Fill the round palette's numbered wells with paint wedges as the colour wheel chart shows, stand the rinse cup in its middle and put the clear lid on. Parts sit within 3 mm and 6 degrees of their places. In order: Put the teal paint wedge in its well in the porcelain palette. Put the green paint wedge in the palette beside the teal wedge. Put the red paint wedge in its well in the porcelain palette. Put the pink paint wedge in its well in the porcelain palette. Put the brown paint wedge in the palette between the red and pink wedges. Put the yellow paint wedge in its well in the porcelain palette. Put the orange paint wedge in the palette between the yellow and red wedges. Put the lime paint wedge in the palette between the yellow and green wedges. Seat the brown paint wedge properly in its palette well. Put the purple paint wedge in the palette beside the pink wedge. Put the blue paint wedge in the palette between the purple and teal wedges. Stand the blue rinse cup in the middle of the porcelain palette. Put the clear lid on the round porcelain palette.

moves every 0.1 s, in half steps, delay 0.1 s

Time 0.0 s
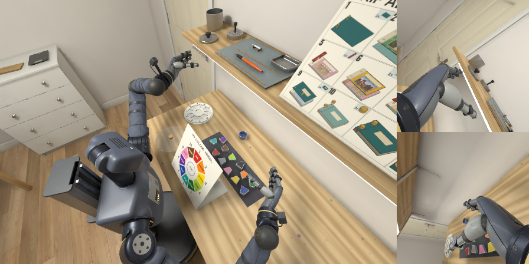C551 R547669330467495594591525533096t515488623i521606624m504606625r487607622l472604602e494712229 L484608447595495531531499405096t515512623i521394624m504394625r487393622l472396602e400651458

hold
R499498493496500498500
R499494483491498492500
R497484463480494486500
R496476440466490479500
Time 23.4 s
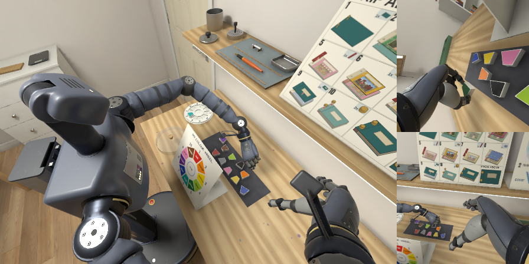C551 R544598286481582554594500534096t515488623i521606624m504606625r487607622l472604602e493621217 L550710370544589486493518598018t515477624i516431625m507457566r490460558l479460553e470632435

L500500626473408505500
L493498621479412500500m500499498r499499499l500499499
L489496617486418496500
L482494608493426495500
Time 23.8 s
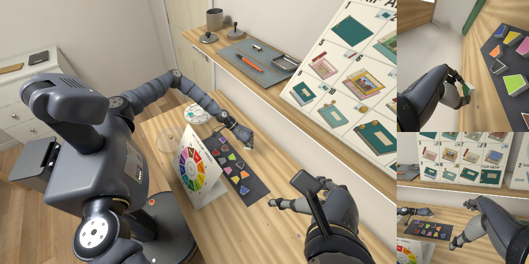C551 R544598286481582554594500534096t515488623i521606624m504606625r487607622l472604602e493621217 L549709394547588500441532574019t515477624i516431625m507456563r490459557l478459552e457633447

L476492602502432499500m500499499r500498499l500499499
L468490595511438504500
L460488589515444508500
L450488583517448514500
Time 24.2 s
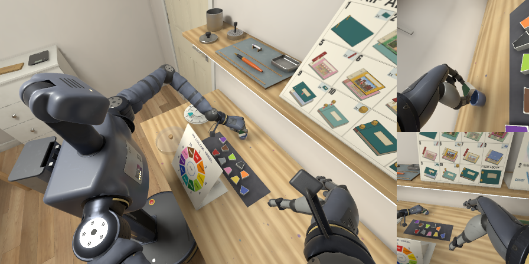C551 R544598286481582554594500534096t515488623i521606624m504606625r487607622l472604602e493621217 L542707419539588527411530534019t515477624i516431625m507455562r490457556l478458551e447628454

L440488580517452517500
L432490577516454518500
L425496575513452518500e468500514
L416500571509450516500
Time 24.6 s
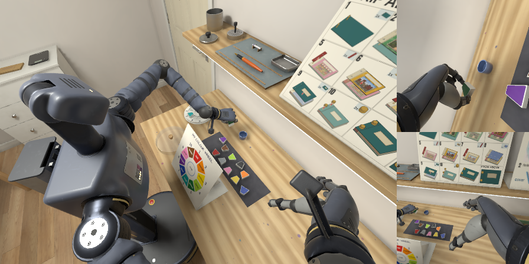C551 R544598286481582554594500534096t515488623i521606624m504606625r487607622l472604602e493621217 L526705436515588546401516501019t515477624i516431625m507455562r490457556l478458551e440624458

L408504568506450513500
L400508567503448510500
L393512565502446509500
L387518565499446508500e446504514
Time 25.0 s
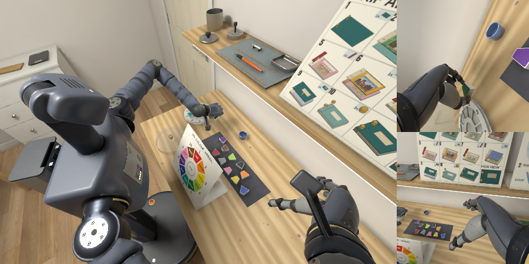C551 R544598286481582554594500534096t515488623i521606624m504606625r487607622l472604602e493621217 L506707449492587548406509468019t515477624i516431625m507455562r490457556l478458551e432625461

L386524563498448507500e447502511
L392530555498456510500e448500510
R500500500 L406530547498464510500e460502505
L432524532498474510500
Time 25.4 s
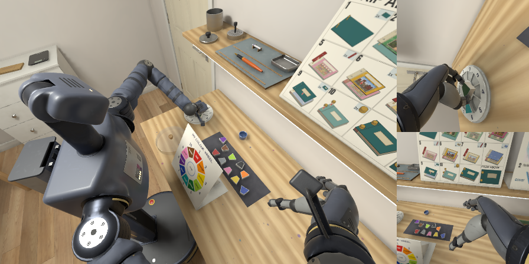C551 R544598286481582554594500534096t515488623i521606624m504606625r487607622l472604602e493621217 L478713462469587539424502435019t515477624i516431625m507455562r490457556l478458551e417626463

L460518518498486507500
L484514509500494503500
L494514502
L500508500
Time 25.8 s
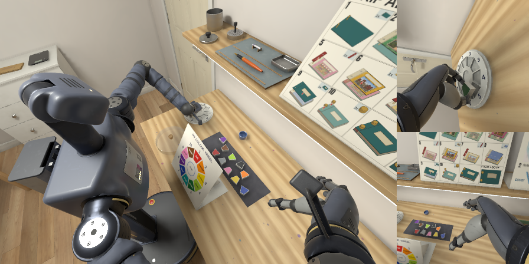C551 R544598286481582554594500534096t515488623i521606624m504606625r487607622l472604602e493621217 L473716464464586536429500429019t515477624i516431625m507455562r490457556l478458551e415626464

hold
hold
hold
L501506502488492508500
L501512502479484515500
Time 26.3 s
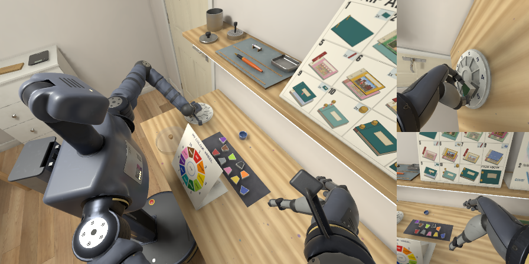C551 R544598286481582554594500534096t515488623i521606624m504606625r487607622l472604602e493621217 L473717464464586536429500430019t515477624i516431625m507455562r490457556l478458551e416627464

L503514503480486514500
L504512505487494509500
L504508507493500504500t502487497
L504502507
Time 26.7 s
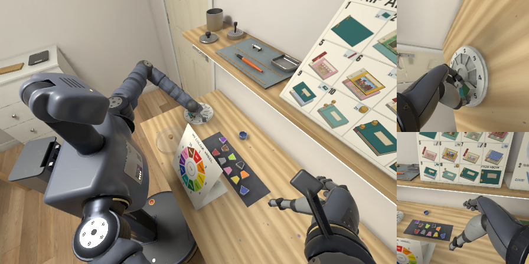C551 R544598286481582554594500534096t515488623i521606624m504606625r487607622l472604602e493621217 L473720465454586520436483425019t515477624i516431625m507455562r490457556l478458551e418627463

L501500504506500495500
L499502498517500489500
L498506494521500487500
L496506493519500489500
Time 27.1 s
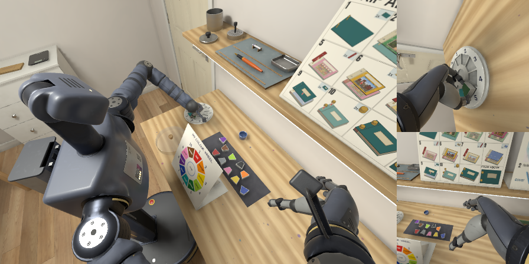C551 R544598286481582554594500534096t515488623i521606624m504606625r487607622l472604602e493621217 L473720465457587525435490425019t515477624i516432625m507455562r490457556l478458551e419627463

L499504496512500492500
hold
hold
hold
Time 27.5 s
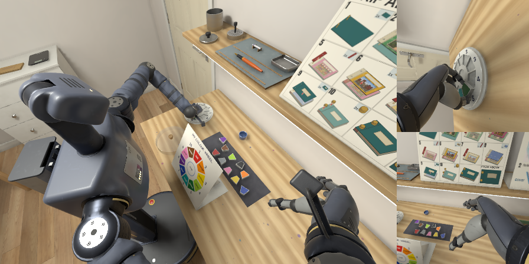C551 R544598286481582554594500534096t515488623i521606624m504606625r487607622l472604602e493621217 L473721465462586533435500424019t515477624i516432625m507455562r490457556l478458551e420629463

L500498500t501494499i500506499
Lt500501500i500501500
Lt500501500i500499500
Lt500502500i500497500
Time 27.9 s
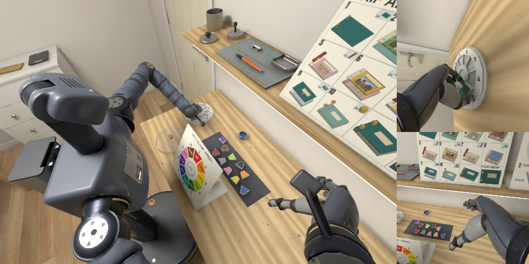C551 R544598286481582554594500534096t515488623i521606624m504606625r487607622l472604602e493621217 L473721465462586533435500424021t515478624i515431625m507455562r490457556l478458551e420629463

L498498501t500503500i500496500
L500496500t500505500i500494500m500501503r500501502l500501501
L499490498i500495500m500501506r500504504l501503503
L500482497500498500500i500496500r500501505l500501504
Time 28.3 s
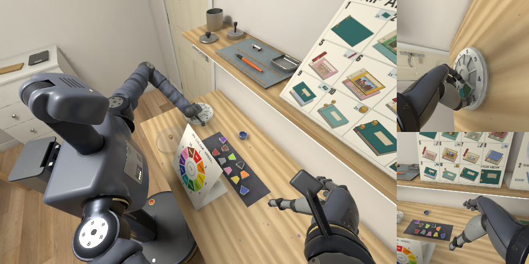C551 R544598286481582554594500534096t515488623i521606624m504606625r487607622l472604602e493621217 L473721465462586533435500424026t515482624i516426625m507455563r490457556l478458551e420628463

L505468488497490503500m500500506r500501503l501501503
L515456474493478501500m500500506r500499505l501500505
L528452450489458499500
L540456427483438499500m499500503l500500504
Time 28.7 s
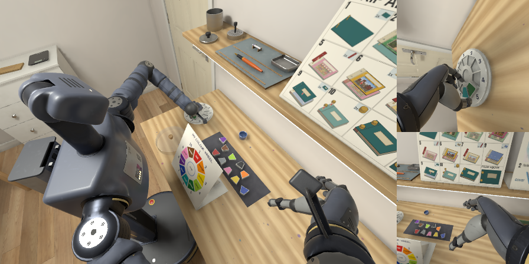C551 R544597286481582554594500534096t515488623i521606624m504606625r487607622l472604602e493621217 L474714462459587527441498419030t515484624i516423625m507456571r490459562l479461556e420627463

L550464405480424496500r500500502
L551472393481418493500
L547480389485420492500r500501501e584512465
L540488390489428493500e577510463
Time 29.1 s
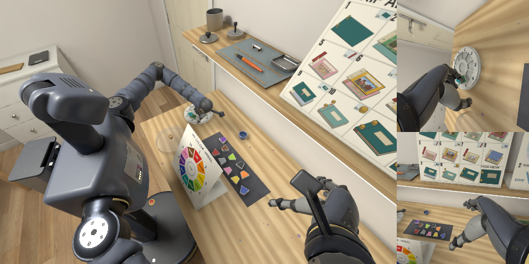C551 R544598286481582554594500534096t515488623i521606624m504606625r487607622l472604602e493621217 L485706439459591489496486401030t515485624i516423625m506456574r490459565l478461560e441629457

L537496389495438497500e573516459
L537506389500446497500e582506448
L541520388508456501500e596496431
L545532390514466504500e605498410
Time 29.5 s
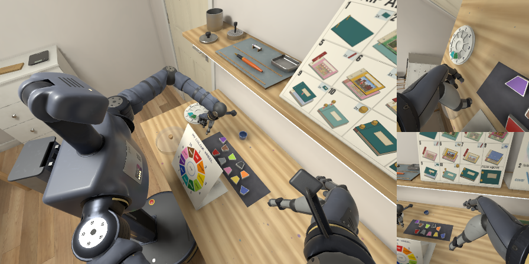C551 R544598286481582554594500534096t515488623i521606624m504606625r487607622l472604602e493621217 L494706415471592472538484409030t515485624i516423625m506456574r490460566l478461560e460630446

L546542400516474507500e599510397
L539546417516482507500e579524401
L526540441512488505500
L514528464508494503500
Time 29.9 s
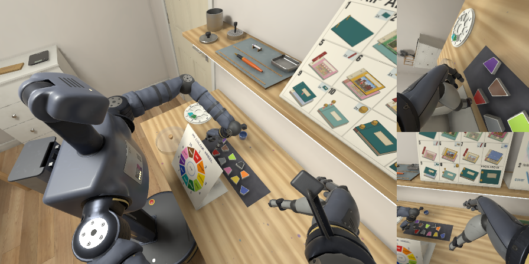C551 R544598285481582554594500534096t515488623i521606624m504606625r487607622l472604602e493621217 L503714396471593478553496415030t515485624i516423625m506456574r490460566l478461560e475632429

L505512485
hold
hold
hold
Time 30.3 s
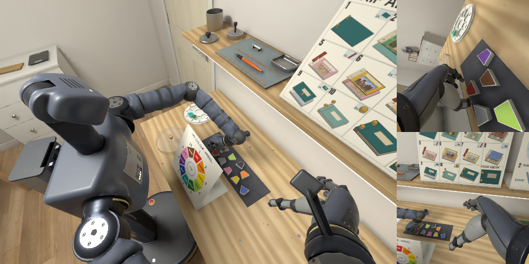C551 R544598286481582554594500534096t515488623i521606624m504606625r487607622l472604602e493621217 L505718392470593480556500417030t515485624i516423625m506456574r490460566l478461560e478636423

L502516499500498500500t500496500i500503500
L502530499t500488500i500511500
L500528500t500496500i500504500
L500516500t500499500
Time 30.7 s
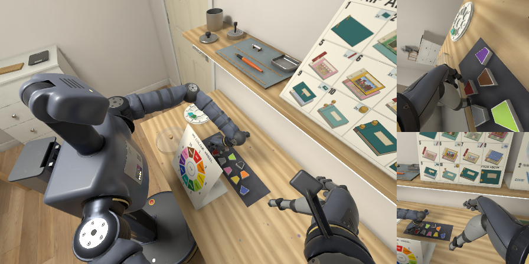C551 R544598286481582554594500534096t515488623i521606624m504606625r487607622l472604602e493621217 L505721392470593480556500417024t515480624i516426625m506456574r490460566l478461560e478638422

Lt500496500i499504500
L500502500t500496500i499504500
Lt500495500i500504500
L500498500t500497499
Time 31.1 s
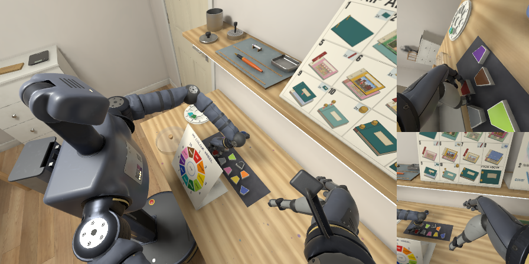C551 R544598286481582554594500534096t515488623i521606624m504606625r487607622l472604602e493621217 L505723392470593480556500417018t515476625i515430626m506456574r490460566l478461560e479639421

L500486500t501493498i501507498m500500498r500500498l501500498
L500474503t501489497i501512497m500500497r500500497
L498458513m500500497r500500497l501500497e496464520
L495450528500502500500t501489498m500500497r500500497e494446526
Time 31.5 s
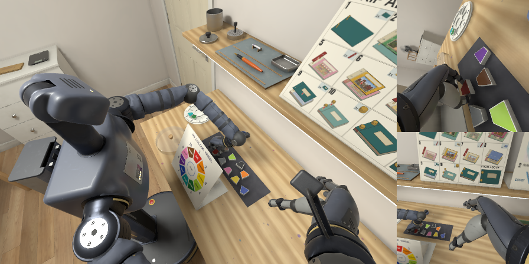C551 R544598286481582554594500534096t515488623i521606624m504606625r487607622l472604602e493621217 L505719392470593480556500417016t515475624i515431625m506456572r490460564l479461558e478635423

L493454556500504500500i502511498m500500497r500500497l500500498e484448537
L491466582500504500500m500500497r500500497l500500498e472460547
L489482604498506501500t501488497i502512497m500500497r500500497l500500498
L487494617498506501500i501512497m500500497l500499498
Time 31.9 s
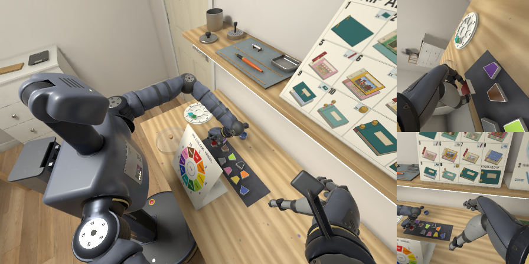C551 R544598286481582554594500534096t515488623i521606624m504606625r487607622l472604602e493620216 L503710406470594481554500416016t515475624i516431625m506456568r490460560l479461555e472626433

L485500621501506502500m501500497r500499497l500499498
L488500621502508499500m501500497l500499498
L488500621502508499500
L485500621501506502500m500499498r500499499l500499498
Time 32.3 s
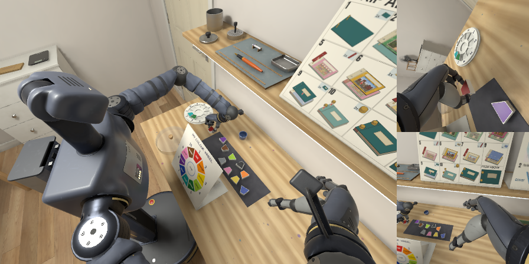C551 R544598286481582554594500534096t515488623i521606624m504606625r487607622l472604602e492620216 L500710428469593481550499414016t515474624i515431625m507456564r490459557l478459553e464625442

L485500621501506502500
L488500621502508499500
L488504621502508499500r499498499
L485510618502508499500e477502517
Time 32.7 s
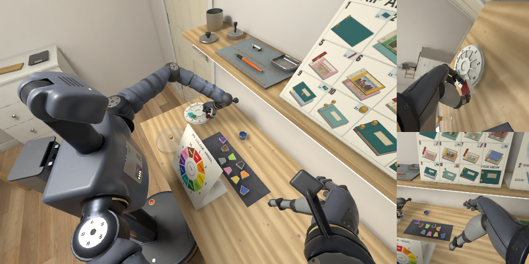C551 R544598286481582554594500534096t515488623i521606624m504606625r487607622l472604602e492620216 L497710458468593483545500411016t515474624i515431625m507455562r490458556l478459551e453625451

L487516608502506499500
L491518592502506499500
L493518566
L497516539
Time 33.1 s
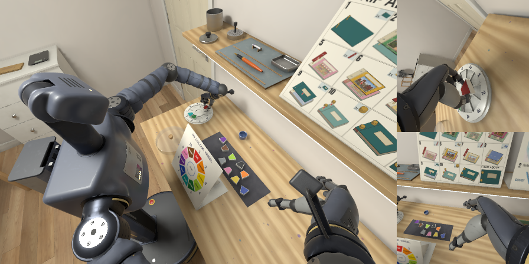C551 R544598286481582554594500534096t515488623i521606624m504606625r487607622l472604602e493621217 L494714480467593485541500409016t515474624i515431625m507455562r490457556l478458551e451628452

L500514516
L500512503
hold
hold
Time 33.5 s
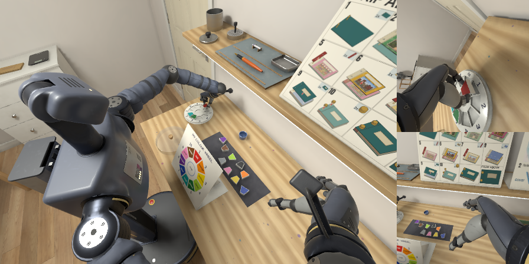C551 R544598286481582554594500534096t515488623i521606624m504606625r487607622l472604602e493621217 L493717484467593485541500409016t515474624i515431625m507455562r490457556l478458551e452630451

hold
L500506500505502488500
L499512498512502477500e460494524
L496514498512502477500e461500523
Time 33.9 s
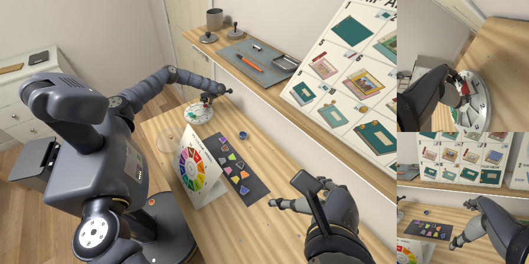C551 R544598286481582554594500534096t515488623i521606624m504606625r487607622l472604602e493621217 L494717484470595487540500408016t515474624i515431625m507455562r490457556l478458551e450629452

L496512498507500484500
L495508497
L493504495
L497502497497500508500
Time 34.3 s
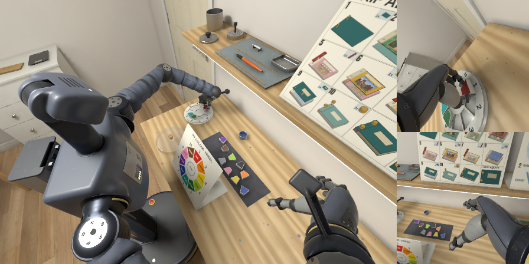C551 R544598286481582554594500534096t515488623i521606624m504606625r487607622l472604602e493621217 L493720483482598493540501408016t515474624i515431625m507455562r490457556l478458551e444629456

L503504500493500516500
L505506503490500522500
L507506502491500521500
L506504500495500512500
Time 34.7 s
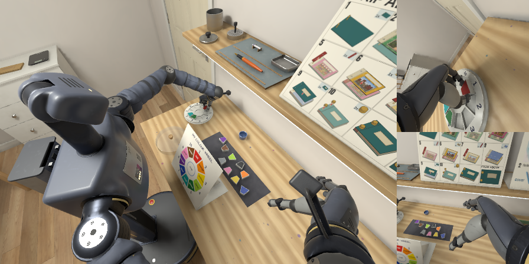C551 R544598286481582554594500534096t515488623i521606624m504606625r487607622l472604602e493621217 L493721483472595488540500408016t515474624i515431625m507455562r490457556l478458551e449631453

hold
hold
hold
L500498500t500491498i501509498
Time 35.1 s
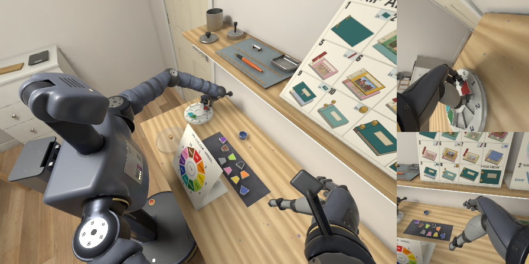C551 R544598286481582554594500534096t515488623i521606624m504606625r487607622l472604602e493621217 L493721483467593486540500408016t515474624i515431625m507455562r490457556l478458551e452633450

Lt500497499i500503499
L500498500t500501500i500499500
Lt500502500i500498500
L498498501t500503500i500497500
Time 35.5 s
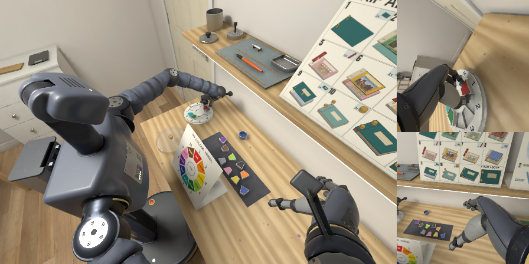C551 R544598286481582554594500534096t515488623i521606624m504606625r487607622l472604602e493621217 L493721483467593486540500408019t515476624i515430625m507455562r490457556l478458551e452633450

L500496500t500504500i500496500
L500490500t500507500i500494500m500501505r500502504l500501504
L500482497m500501506r500501503l500501503
L502472487m500500506r500502506l501502505
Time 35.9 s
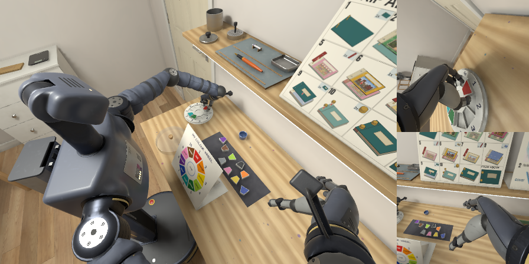C551 R544598286481582554594500534096t515488623i521606624m504606625r487607622l472604602e493621217 L493720483467594486540500408027t515482624i515424625m507456565r490458558l478459553e451632451

L505464472m499500506r500501504l500500503
L512466443500498500500m499500505r500500504l500500503
L518474416498496501500m500501504r500500502l500500503e515480493
L522486394498496501500m500500502r500500502l501500502
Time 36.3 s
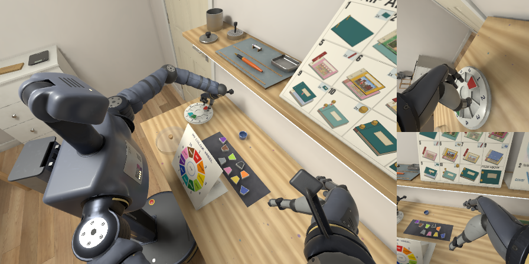C551 R544598286481582554594500534096t515488623i521606624m504606625r487607622l472604602e493621217 L495713477468594486540500409029t515484624i515423625m506456572r490459563l478460556e450629452

L525496381500496500500r500500502
L525502376498496501500r500500502l501500501
L527500377498496501500r500501501e550506463
L525500376498496501500r500501501l500501501e549502458
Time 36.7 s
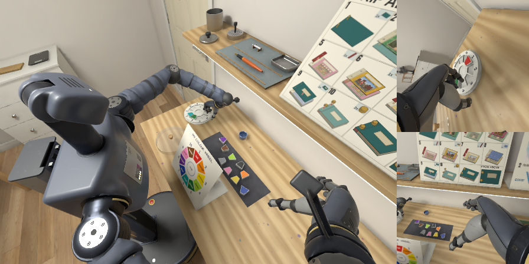C551 R544598286481582554594500534096t515488623i521606624m504606625r487607622l472604602e493621217 L501712449468593485543500410030t515484624i515423625m506456574r490459565l479460559e460628446

L525498376498494501500e548508454
L525500376498494501500e548512448
L527500377e548516443
L527500377498496501500e553510433
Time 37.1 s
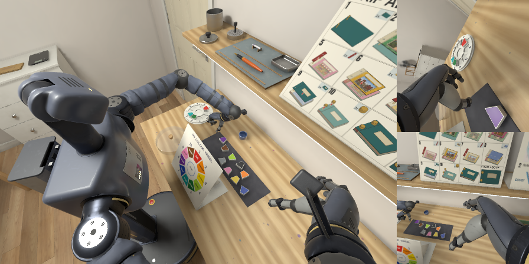C551 R544598286481582554594500534096t515488623i521606624m504606625r487607622l472604602e493620217 L507712422468593484546500411030t515484624i515423625m506456574r490460566l478461560e471630435

L524500377498494501500e556498423
L525500376500494500500e550498417
L527500377e550498407
L524506377497496500500e543506405
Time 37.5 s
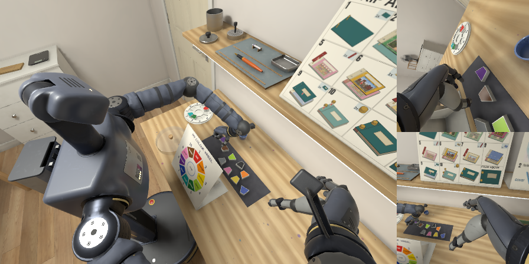C551 R544598286481582554594500534096t515488623i521606624m504606625r487607622l472604602e493621217 L513712396468593483550501413030t515484624i515423625m506456574r490460566l478461560e482630417

L525510379499496498500e533520403
L524518390500496500500e523530401
L519524405500496500500e514534409
L512522434e507528434
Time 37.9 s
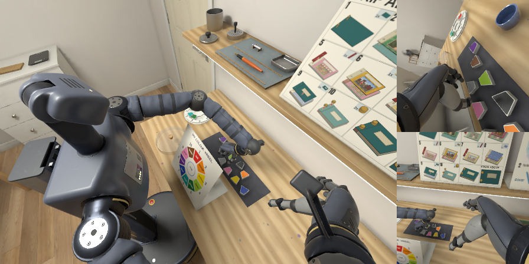C551 R544598286481582554594500534096t515488623i521606624m504606625r487607622l472604602e493621217 L518714373469593482552501414030t515484624i515423625m506456574r490460566l478461560e488634400

L507516459e499522462
L504506483
hold
hold
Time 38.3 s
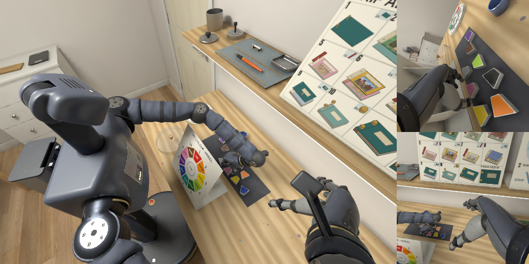C551 R544598286481582554594500534096t515488623i521606624m504606625r487607622l472604602e493621217 L520717363469593481553500415030t515484624i515423625m506456574r490460566l478461560e489639390

hold
L501516502t500496500i500504500
L503530503498498501500t500489500i500511500e491532492
L503528503t500496500i500504500r500500499e489534493
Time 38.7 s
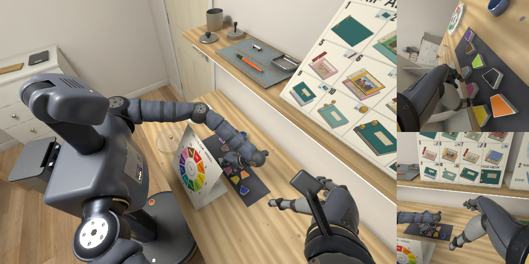C551 R544598286481582554594500534096t515488623i521606624m504606625r487607622l472604602e493621217 L520720363469593481553500415026t515482624i515425625m506456574r490460566l478461560e488642389

L500518503i500502500r501500500e492522499
Lt500497500i500504500r501500500
L500502500t500497500r500500501
Lt500496500r499500500
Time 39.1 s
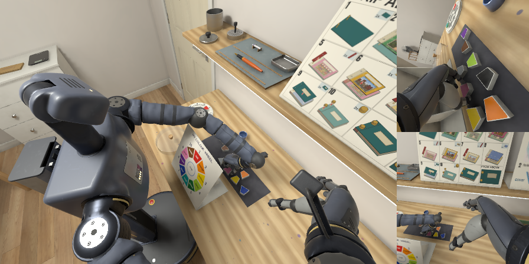C551 R544598286481582554594500534096t515488623i521606624m504606625r487607622l472604602e493621217 L520723364469593480553500415020t515478624i515430625m506456574r491460566l478461560e487645389

L500498500t500498500
L500488500t501494499i501507498m500500498r500500498l501500498
L498474501499502498500i501508498m500500497r500500497
L493458514499506498500t501492498i501509498m500500497r500500497l501500497
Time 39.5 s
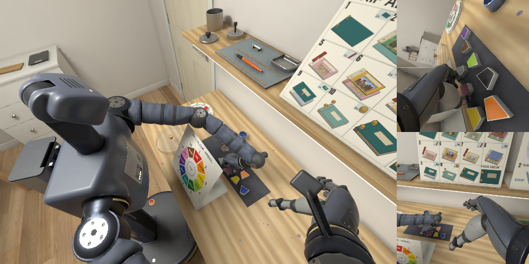C551 R544598286481582554594500534096t515488623i521606624m504606625r487607622l472604602e493621217 L521721363469593480553500415017t515476624i515432625m506456573r490460565l479461559e487644390

L486448530499514498500t500491498m500500497r500500497
L476454558496530495500m500500497r500500497l501500497
L465466582493544495500t500490498i501510498m500500497r500500497e483438604
L453480606492554497500t501488497i501511497m500500497r500500497l500500498e470430615
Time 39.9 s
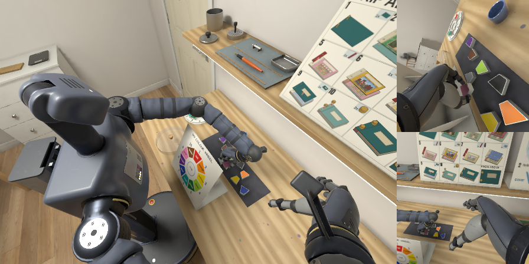C551 R544598285481582554594500534096t515488623i521606624m504606625r487607622l472604602e493621217 L518713370469593483542497410016t515475624i515433625m506456569r490460562l479461556e487637402

L448492618490560498500t501487497i501512497m500500497r500499497l500500498e455442617
L446498622490562498500m500500497l500499498e440454617
L448498621492562499500i502512497m500500497r500499498e426466613
L450502619493562501500m500499498r500499498l500499499e414480608
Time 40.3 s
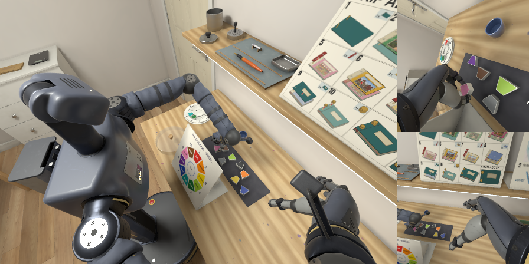C551 R544597286481582554594500534096t515488623i521606624m504606625r487607622l472604602e493621217 L507710395466594490501490400016t515475624i515433625m506456565r490460558l479461553e477624427

L454502618494560500500e403482602
L457504616496558501500e394486591
L457504616498558501500m500500499r499499499l500499499e380502584
Re503502500 L460504616500556500500e363516577
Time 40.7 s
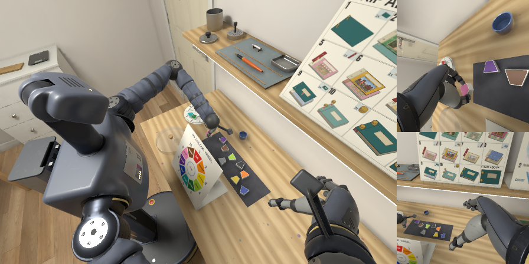C551 R544598286481582554594500534096t515488623i521606624m504606625r487607622l472604602e493621217 L495711424464593503453485413016t515475624i516433625m506455563r490459557l478459552e449621453

L463504616502554499500e356514563
L466504614503552497500e357512546
L468502614505550496500
L470498613506548495500
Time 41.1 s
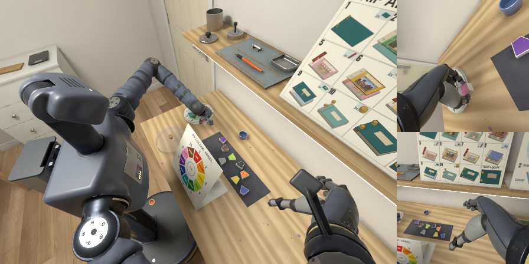C551 R544598286481582554594500534096t515488623i521606624m504606625r487607622l472604602e493621217 L487712449469593518422486439016t515475624i516433625m506455563r490458556l478459551e419624463

L471498614506546492500
L474502614507544489500
L474508611507542489500
L476514602505538490500
